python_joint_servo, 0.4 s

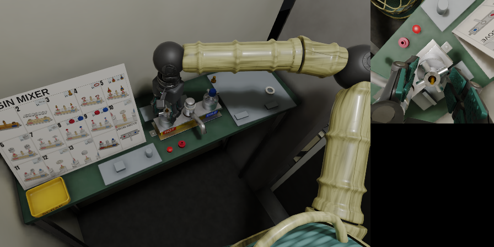R joints 124 29 74 108 -62 -83 -58, 637 6 112, 0 0 -100, 75 66 0, 56. Torso joints 461. Base. Camera 147 155 832, 50 -22 -84, -29 -95 8
arm.servo_j([2.157, 0.508, 1.300, 1.887, -1.075, -1.452, -1.010])
arm.gripper.move(0.056)
torso.move(0.461)
base.move(0.000, 0.000, 0.000)

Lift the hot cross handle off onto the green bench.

arm.servo_j([2.158, 0.509, 1.300, 1.889, -1.075, -1.451, -1.009])
arm.gripper.move(0.037)
